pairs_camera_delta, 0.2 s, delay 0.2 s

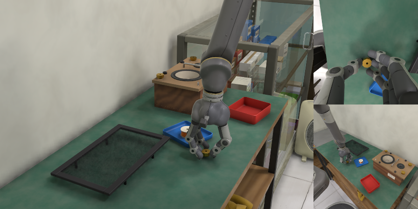R 159 140 1267, -3 90 43, -91 -20 35, 23, tips 0 -21 176, 30 14 177, 0 26 179, -30 13 176. Base. Camera 683, -1 -91 -41

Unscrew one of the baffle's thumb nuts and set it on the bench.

position x=+1 y=+9 z=+3 rotation rx=-0.1 ry=+0.0 rz=+0.1 grip=-15 thumb thumb_x=+0 thumb_y=+9 thumb_z=-3 index index_x=+0 index_y=+0 index_z=+0 middle middle_x=+0 middle_y=-12 middle_z=-4 ring ring_x=+0 ring_y=+0 ring_z=-1 | base forward=+0 left=+0 turn_left=+0.0
